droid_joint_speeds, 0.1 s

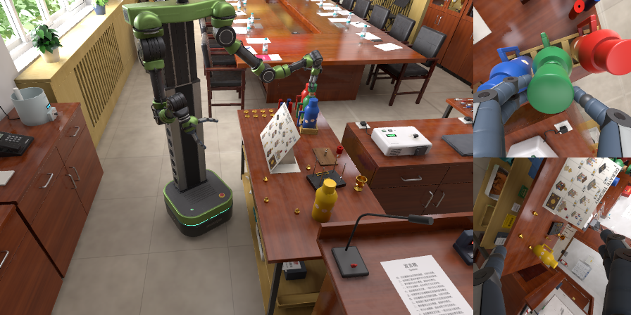R joints 5 -1 136 12 -112 -90, 458 -123 357, 25 76 -60, -29 65 70, 126, tips 0 -75 146, 12 74 147, -12 74 147. L joints 69 41 69 -29 -82 -135, 271 852 298, -1 -1 -100, -45 89 0, 51, tips 0 33 145, 12 -35 147, -12 -34 146. Torso joints 723. Base. Camera 1579 -755 1217, -64 46 -62, 58 82 1

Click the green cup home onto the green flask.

[0.00, 0.00, 0.00, 0.00, 0.00, 0.00, 0.00, 0.000, 0.000, 0.000, 0.000, 0.000, 0.000, 0.000, 0.000, 0.000, 0.00, 0.00, 0.00, 0.00, 0.00, 0.00, 0.71, 0.000, 0.000, 0.000, 0.000, 0.000, 0.000, 0.000, 0.000, 0.000, 0.000, 0.000, 0.000, 0.00]
